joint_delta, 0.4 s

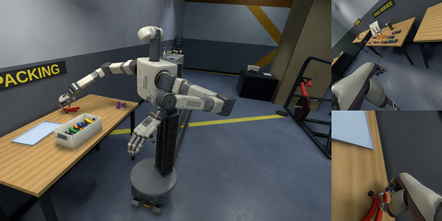R joints 60 67 -86 70 42 -39 37, 575 -618 68, -9 -38 -92, 98 -20 -1, 17, tips 15 24 124, 15 69 125, 6 44 74, -10 41 66, -21 39 59. L joints 105 108 -96 124 -103 65 -157, 399 480 303, 0 1 -100, -100 -8 0, 96, tips 15 12 123, 21 -106 124, 4 -106 125, -13 -107 122, -28 -104 102. Torso joints 749. Base. Camera 688 1000 767, -55 -71 -44, -81 58 7

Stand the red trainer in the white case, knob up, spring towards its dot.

R454455500434471552527491t501504499i500495499m500500500r500500500l500500500 L500501500500500500499500 B500500500
